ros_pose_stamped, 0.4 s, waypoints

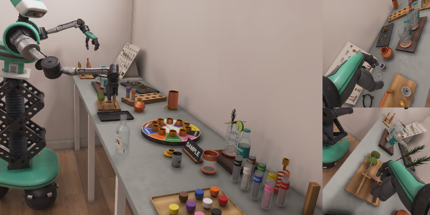R 510 -439 50, 0 0 -100, 8 100 0, 9, tips 17 30 106, 18 64 107, 6 43 74, -10 40 66, -21 39 60. L 520 359 243, 0 -1 -100, -82 57 -1, 52, tips 15 -13 124, 24 -80 125, 6 -80 125, -10 -40 66, -21 -39 59. Base. Camera 177 -2134 568, 35 89 -30, 94 -34 7
right_pose: {position: {x: 0.5097, y: -0.4390, z: 0.0504}, orientation: {x: 0.042, y: 0.999, z: 0.002, w: 0.002}}
right_gripper: {position: 0.0089}
right_thumb: {thumb_x: 0.0172, thumb_y: 0.0300, thumb_z: 0.1064}
right_index: {index_x: 0.0177, index_y: 0.0644, index_z: 0.1074}
right_middle: {middle_x: 0.0064, middle_y: 0.0433, middle_z: 0.0742}
right_ring: {ring_x: -0.0101, ring_y: 0.0401, ring_z: 0.0657}
right_little: {little_x: -0.0212, little_y: 0.0394, little_z: 0.0597}
left_pose: {position: {x: 0.5198, y: 0.3589, z: 0.2430}, orientation: {x: 0.461, y: -0.887, z: 0.007, w: 0.003}}
left_gripper: {position: 0.0517}
left_thumb: {thumb_x: 0.0146, thumb_y: -0.0133, thumb_z: 0.1242}
left_index: {index_x: 0.0238, index_y: -0.0800, index_z: 0.1252}
left_middle: {middle_x: 0.0065, middle_y: -0.0800, middle_z: 0.1253}
left_ring: {ring_x: -0.0098, ring_y: -0.0401, ring_z: 0.0656}
left_little: {little_x: -0.0212, little_y: -0.0390, little_z: 0.0594}
base: {forward: 0.0000, left: 0.0000, turn_left: 0.000}

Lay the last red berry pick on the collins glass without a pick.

right_pose: {position: {x: 0.5097, y: -0.4390, z: 0.0284}, orientation: {x: 0.042, y: 0.999, z: 0.000, w: 0.004}}
right_gripper: {position: 0.0026}
right_thumb: {thumb_x: 0.0172, thumb_y: 0.0350, thumb_z: 0.1064}
right_index: {index_x: 0.0177, index_y: 0.0594, index_z: 0.1074}
right_middle: {middle_x: 0.0064, middle_y: 0.0433, middle_z: 0.0735}
right_ring: {ring_x: -0.0102, ring_y: 0.0400, ring_z: 0.0656}
right_little: {little_x: -0.0217, little_y: 0.0394, little_z: 0.0590}
left_pose: {position: {x: 0.5195, y: 0.3591, z: 0.2426}, orientation: {x: 0.461, y: -0.887, z: 0.007, w: 0.003}}
left_gripper: {position: 0.0520}
left_thumb: {thumb_x: 0.0147, thumb_y: -0.0130, thumb_z: 0.1242}
left_index: {index_x: 0.0237, index_y: -0.0802, index_z: 0.1252}
left_middle: {middle_x: 0.0065, middle_y: -0.0801, middle_z: 0.1252}
left_ring: {ring_x: -0.0099, ring_y: -0.0402, ring_z: 0.0658}
left_little: {little_x: -0.0210, little_y: -0.0396, little_z: 0.0586}
